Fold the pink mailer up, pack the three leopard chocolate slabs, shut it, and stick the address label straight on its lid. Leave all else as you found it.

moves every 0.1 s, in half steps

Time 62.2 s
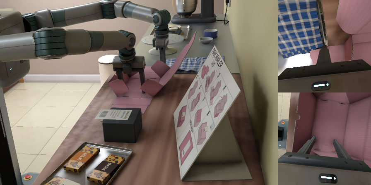C522 R486653628507595531598500479079e425573545 L521653689500600500481500402000e457579743

L496482502
L478466508498500499540
L449458528492500501540
L422464552487500503540
L407478577486500504523
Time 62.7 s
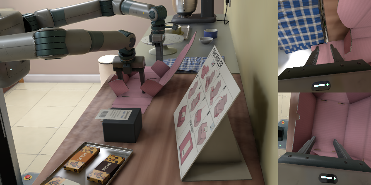C522 R486653628507595531598500479079e425572545 L516648692500600497481497402050e454576752

L404494584
L429502566
hold
L483502512
hold
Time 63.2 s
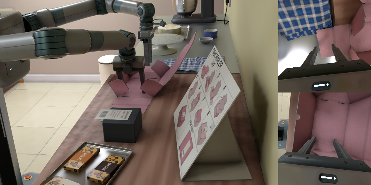C522 R486653628507595531598500479079e425573545 L503647704499600493481492402063e445577769

hold
hold
hold
hold
L504522498
L507542498500502500500
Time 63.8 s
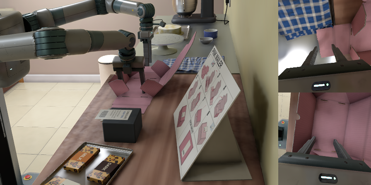C522 R486653628507595531598500479079e425573545 L503648704498600493481492402063e445577769

L507548498
L506538499
L504522498
L503510497
L499504489
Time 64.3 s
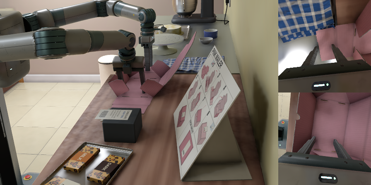C522 R486653628507595531598500479079e425572545 L504654704498600493480492402063e445581768

L496504479e505492491
L495504471e510494485
L495502465
L495492471
L496480473
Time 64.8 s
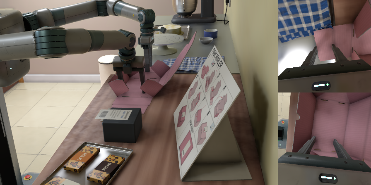C522 R486653628507595531598500479079e425572545 L503653702499600494481494402065e446579767

L495464471
L494452467
L492444455
L488442444
L487448433
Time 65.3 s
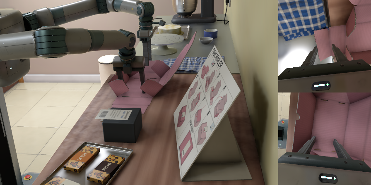C522 R486653628507595531598500479079e425572545 L502643697499600495480495402064e447575764

L486456425
L488466429
L488474439
L496488473
L503504513e494498511
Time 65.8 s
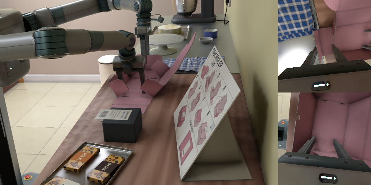C522 R486653628507595532598500479079e425572545 L500638686499600493480493402063e450572758

L510522542
L513532557
L516526572
L519520585
L516540572
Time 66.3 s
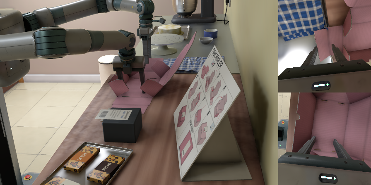C522 R486653628507595531598500479079e425572545 L503642699498600492480492402063e447574765

L511566547
L504568514
L499544489501500498484
L497502475
L494472469501500498464
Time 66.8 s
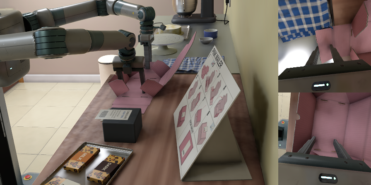C522 R486653628507595531598500479079e425572545 L503651702499600493480492402047e446579768

L493460461506500489500e507466482
L489478450512500482490e509470479
L486490447511500480485e510476478
L485506455509500486500
L490514474505498494494
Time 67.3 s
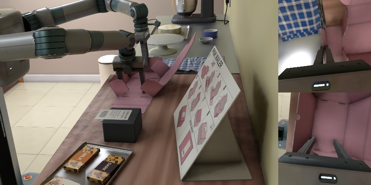C522 R486653628507595531598500479079e425572545 L501645692508600497480498402005e447574765

L494508485503500500495
hold
L498504499502500501500
hold
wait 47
L498484496
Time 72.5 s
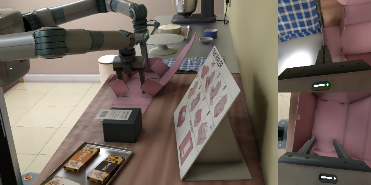C522 R486653628507595531598500480079e425572545 L501646692509600498480499402003e447574763

L498466493
L496448486
L494442479
L493442471
L492446465
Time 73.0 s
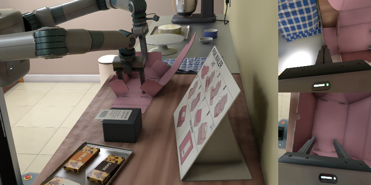C522 R486653628507595531598500480079e425572545 L500636689509600498480500402003e448570762

L494460469
hold
hold
hold
hold
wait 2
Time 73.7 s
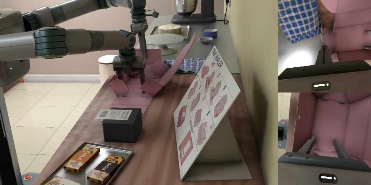C522 R486653628507595531598500480079e425572545 L499633686508600498480500402003e449568759

L501514508
L503528518
L505542525
L505546525500500500540
L507534523500500500540
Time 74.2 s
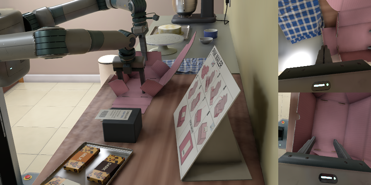C522 R486653628507595531598500480079e425572545 L500638690509600498480500402008e448571762

L514520521502500501540
L541510516502500510531e512504479
L573506508503500518500e532500438
L596506496
L607508486
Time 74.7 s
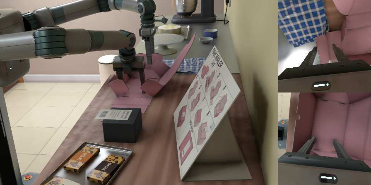C522 R486653628507595531598500480079e425572545 L509640693501600499480499402070e451572756

L609508480
L603508478
L576506482
L546504488501500498500
hold
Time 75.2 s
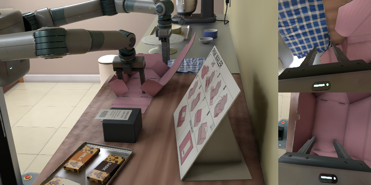C522 R486653628507595531598500480079e425572545 L526642690500600500480499402070e458574740

hold
hold
hold
L497522487504500498492
L495544478507500498500
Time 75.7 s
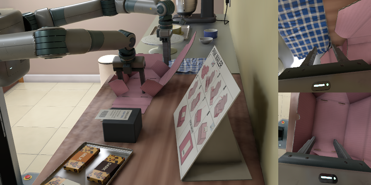C522 R486653628507595531598500480079e425572545 L527642689500600500480500402068e458574739

L495560475
L498560483
L499550492
L500538497502500501500
L501522498
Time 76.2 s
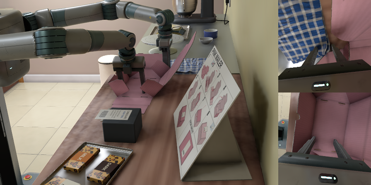C522 R486653628507595531598500480079e425572545 L526653686501600503480503402062e459579737

L502512501502500501481
L502506510
L505504519500498500465
L507504526497498500500
L507504526494500501460
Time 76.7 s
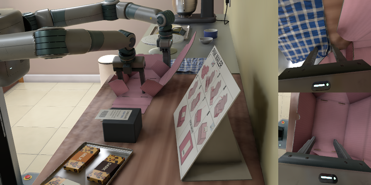C522 R486653628507595531598500480079e425572545 L527654689501600503481503402062e459580738

L507504523494500501460
L505506519494500501490
L503508513496500502490
hold
hold
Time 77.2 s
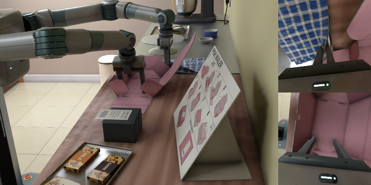C522 R486653628507595531598500480079e425572545 L527653692500600500480500402013e458581741

L502506501500500500494
L502506501500500500494
hold
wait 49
L504506501
L509502502
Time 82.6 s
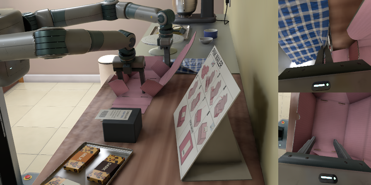C522 R486653628507595531598500480079e425572545 L527653692500600499480500402006e458581741

L514498501
L522496502497500497500
L526496503492500494500
L530496504488500490500
L531496507486500489500
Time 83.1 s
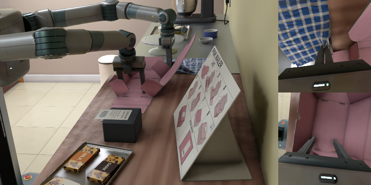C522 R486653627507595532598500479079e425572545 L530653691502600495480496402006e458581741

R500502500500500500500 L496502502503500503490
hold
L489502501
R498502499
hold
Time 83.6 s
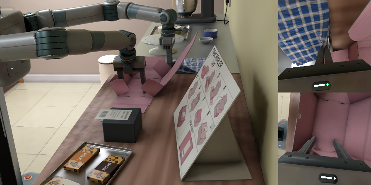C522 R486652628507595532598500479079e425572545 L530653692500600497481497402005e458581741

hold
hold
hold
R497508497 L494490495
R497516497 L492480491
R495522496 L494472482
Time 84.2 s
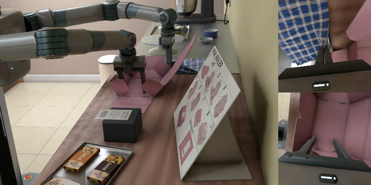C522 R486652628507595532598500479079e425572545 L529653692500600497480498402004e458580741

R497528495 L496470476
R497530495 L506474474503502500500
L513480474507504501500
L515488481
hold
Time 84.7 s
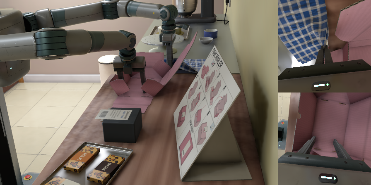C522 R486653628507594532598500479079e425572544 L530647687500600500479500402004e459578735

hold
L501498498
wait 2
L501498498
hold
L504496498
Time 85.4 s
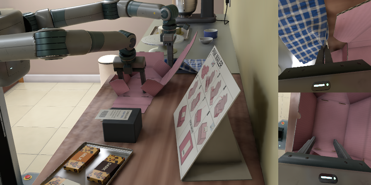C522 R486653628507594533598500479079e425573544 L531647687500600500479500402004e460578734

L508496496500502497500
L511494496498502496500
L514494496
L515494497498500496500
R495530496 L515494497498500496500
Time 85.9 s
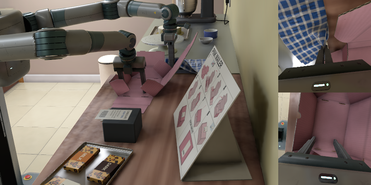C522 R487653628507594533598500478079e425572544 L532647686501600499478500402004e460578733

L515494497498500496500
L515492497498500496500
L517492498498500496500
L517492498498500496500
L517492498498500496500
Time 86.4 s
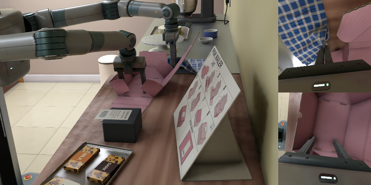C522 R487653627508594533597500477079e425572544 L535646686503600498478499402005e460578732

L517492498498500496500
L518492499498500496500
L517492501498500496500
L517492501498500496500
L516490503498500496500
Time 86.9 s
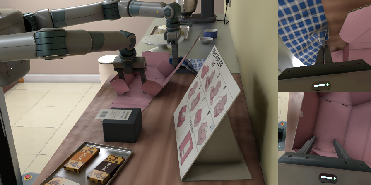C522 R487652628508594533597500477079e425572544 L537645685505600496478497402005e460578730

L513490503498500496500
hold
hold
hold
L493504502
R490526497 L483510496
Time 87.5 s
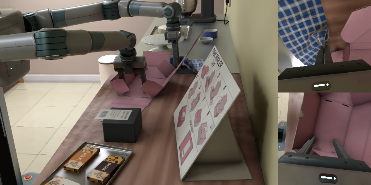C522 R487652628508594533597500477079e425572544 L538645684505600495479496402005e460578730

R490496497 L481512495
R490460502
R501424527 L490506497495500503500
R516390557 L489504494488498506500
R525382584 L489506494482496509500
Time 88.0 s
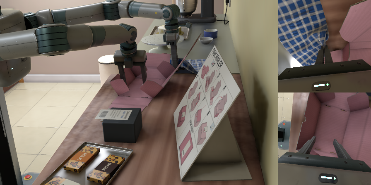C522 R488644630507595532598500479079e426568547 L536647683505600494479495402004e460579734

R529392601497502500500e531446608 L492510494480496509500
R532416616494506501500e534454630 L495512493478496511500
R535438629492512501500e535464651 L495512491480496509500
R536456637490514502500e532478670 L492510491480494509500
R536466643490516502500 L492510491480494509500
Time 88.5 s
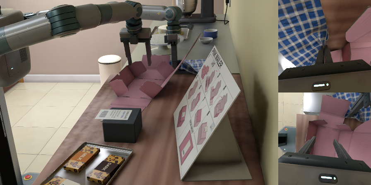C522 R495628653507596528597501475079e432558572 L535649682499598480483480404004e460583735

R538480644 L492510491478494511500
R539500642 L493510492480496509500
R534540620 L493508492485498509500
R527582591
R516618557
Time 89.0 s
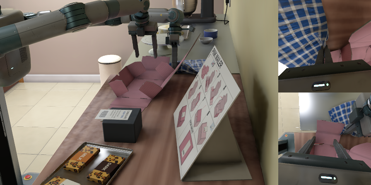C522 R502631679506597524595501470079e435564604 L535651681493595469487468406004e460587735

R509632530
R501610514
R501576506
R497546500
R497532497
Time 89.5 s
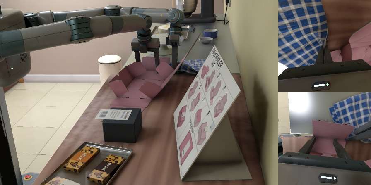C522 R504650684507597525595501470079e436576609 L535651681493595469487468406004e460587735

R495532493
R495536493
R493542492
R493548492
R493548492
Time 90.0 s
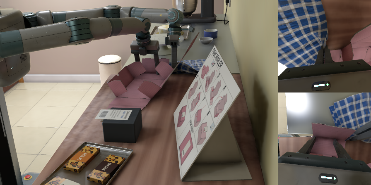C522 R504652684510596525595498470079e436577608 L534651681494595469487468406005e460587735

hold
L500498500499500502500
hold
hold
hold
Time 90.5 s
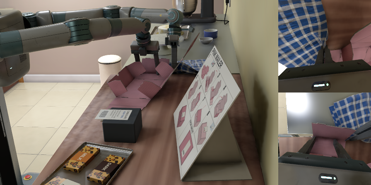C522 R504653684510596526595499470079e436578608 L534652681494595468487468406005e460588735

hold
L501496498
L504496495
L506498492
L507498488
L510498488
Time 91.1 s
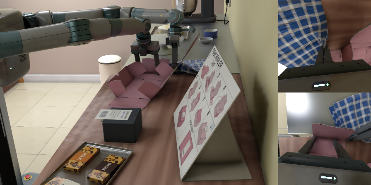C522 R504653683509596526595499469079e436578608 L535652680493595469487468406005e460588733

R492546494 L511496486
L513496484
L514496483
L515494481498498496500
L517492483499496494500
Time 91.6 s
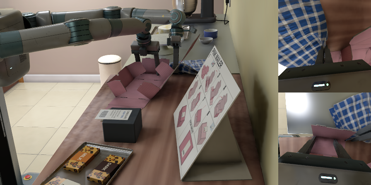C522 R504653683509596526595500468079e436579608 L536652679493595470487469406005e461588728

L518492484499494494500
L520492485499494494500
L521492484499492494500
L521492484501492493500
L521492484499492492500
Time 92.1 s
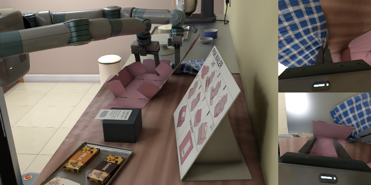C522 R504653683509596526595500468079e436578608 L538652677496596471489471405005e461587727

L523490485499494492500
L517496488501494493500
L513500493502496494500
L512500492502496494500
L512498494504496495500
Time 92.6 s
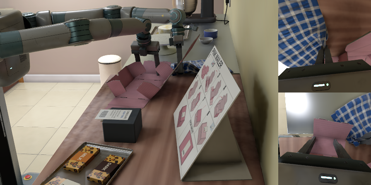C522 R504653683509596526595500468079e436578608 L542651675502596471491472405004e462586726

L509500492503496497500
hold
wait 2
L500500500
hold
hold
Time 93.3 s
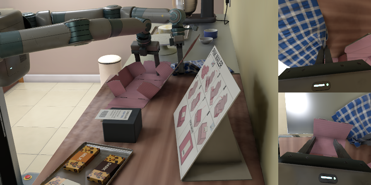C522 R504653683509596526595500468079e436578608 L543650674504596472492473404004e462586726

R494518498 L505502509
R495486496 L511504519500500497500
R493438487 L514504527
R487388472 L513502528499498494530
R481348456 L505496519
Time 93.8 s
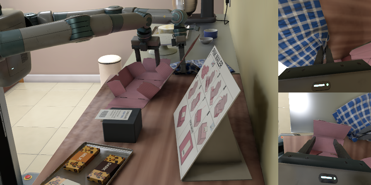C522 R504644681507597525595500469079e436574607 L546652678505596472492472404025e461586727

R473346437501500498500e489404434
R470386406504502498500e487418395 L496502505501500498500
R467432373506504499500e483442350 L497496503500500500506
R458474345506502499500e480466324 L497462510
R450502333504502501500 L491424521502502501522
